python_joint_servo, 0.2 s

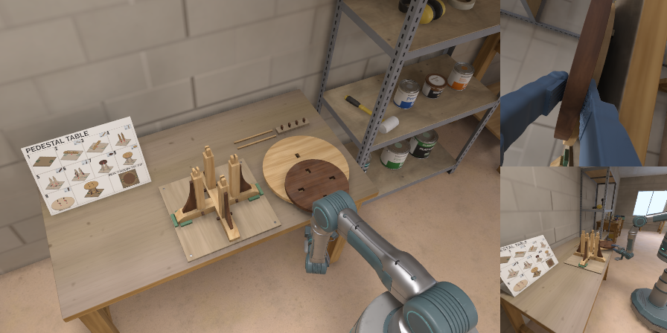R joints -2 98 88 35 -97 -87, 644 -116 778, 85 -53 4, 3 -2 -100, 20. Torso joints 315. Base. Camera -60 577 2247, 54 -29 -79, -45 -89 2
arm.servo_j([-0.038, 1.705, 1.530, 0.603, -1.686, -1.516])
arm.gripper.move(0.020)
torso.move(0.315)
base.move(0.000, 0.000, 0.000)

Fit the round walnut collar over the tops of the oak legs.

arm.servo_j([-0.033, 1.754, 1.461, 0.601, -1.801, -1.531])
arm.gripper.move(0.000)
